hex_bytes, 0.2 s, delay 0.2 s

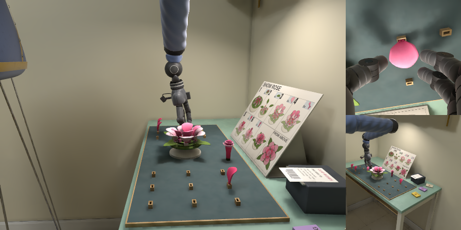R 51 301 1044, 19 98 4, 19 -7 98, 47, tips 0 -35 176, 15 34 178, -15 34 178. Base. Camera 1174, 0 23 97, 100 2 0

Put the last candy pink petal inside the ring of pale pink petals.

800801804800800800C0F80081A8008007DF8008007DF800800800800
